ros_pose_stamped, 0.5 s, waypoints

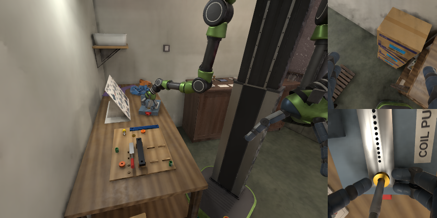R 197 -660 50, 9 -9 -99, -66 74 -13, 28, tips 0 -23 129, 12 21 131, -12 22 131. L 502 240 382, 64 0 -77, 0 -100 0, 126, tips 0 75 145, 12 -74 147, -12 -74 147. Base. Camera 890 239 618, -62 -64 -45, -73 69 2
right_pose: {position: {x: 0.1973, y: -0.6602, z: 0.0500}, orientation: {x: -0.353, y: 0.933, z: -0.056, w: 0.028}}
right_gripper: {position: 0.0276}
right_thumb: {thumb_x: 0.0000, thumb_y: -0.0234, thumb_z: 0.1290}
right_index: {index_x: 0.0115, index_y: 0.0209, index_z: 0.1308}
right_middle: {middle_x: -0.0115, middle_y: 0.0217, middle_z: 0.1309}
left_pose: {position: {x: 0.5017, y: 0.2397, z: 0.3819}, orientation: {x: -0.941, y: 0.000, z: -0.339, w: 0.002}}
left_gripper: {position: 0.1261}
left_thumb: {thumb_x: 0.0000, thumb_y: 0.0752, thumb_z: 0.1454}
left_index: {index_x: 0.0115, index_y: -0.0741, index_z: 0.1465}
left_middle: {middle_x: -0.0115, middle_y: -0.0741, middle_z: 0.1465}
base: {forward: 0.0000, left: 0.0000, turn_left: 0.000}

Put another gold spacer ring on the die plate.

right_pose: {position: {x: 0.1974, y: -0.6601, z: 0.0918}, orientation: {x: -0.353, y: 0.933, z: -0.057, w: 0.028}}
right_gripper: {position: 0.0288}
right_thumb: {thumb_x: 0.0000, thumb_y: -0.0245, thumb_z: 0.1289}
right_index: {index_x: 0.0115, index_y: 0.0219, index_z: 0.1309}
right_middle: {middle_x: -0.0115, middle_y: 0.0224, middle_z: 0.1308}
base: {forward: 0.0001, left: -0.0001, turn_left: 0.000}
